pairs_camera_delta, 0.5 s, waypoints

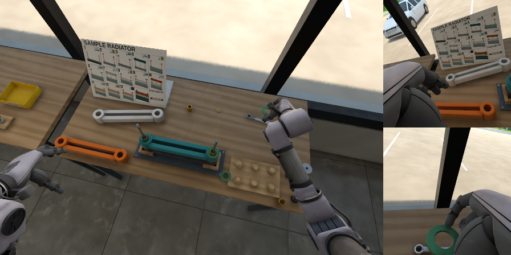R 317 -64 773, -30 15 94, 68 -66 32, 26, tips 15 19 108, 23 75 110, 5 45 63, -12 43 55, -28 40 51. L -382 123 538, 19 37 91, 30 86 -42, 96, tips 15 12 123, 26 -105 124, 5 -106 125, -16 -106 122, -40 -102 103. Base. Head -17 64. Camera 874, 0 -44 -90

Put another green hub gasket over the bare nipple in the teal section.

R: position x=-17 y=-9 z=-94 rotation rx=-3.2 ry=-11.1 rz=-19.4 grip=-15 thumb thumb_x=+1 thumb_y=+6 thumb_z=-1 index index_x=-1 index_y=-8 index_z=-2 middle middle_x=+0 middle_y=+0 middle_z=+1 ring ring_x=+0 ring_y=+0 ring_z=+0 little little_x=+0 little_y=+0 little_z=+0 | L: position x=+0 y=+0 z=+0 rotation rx=+0.0 ry=-0.1 rz=+0.0 | base forward=+0 left=+1 turn_left=-0.1 | head pan=+0.1 tilt=+0.0
